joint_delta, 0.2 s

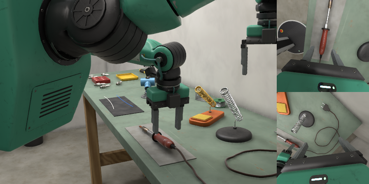R joints -25 119 16 107 112 -72 24, 506 -474 230, 0 0 -100, 0 -100 0, 110. L joints 84 -15 -99 87 -100 89 -31, 413 -215 76, 9 10 -99, 73 -68 -1, 60. Torso joints 660. Camera -394 -541 393, 87 44 -23, 44 -90 -6

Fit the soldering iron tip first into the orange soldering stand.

L478500475486481478494500
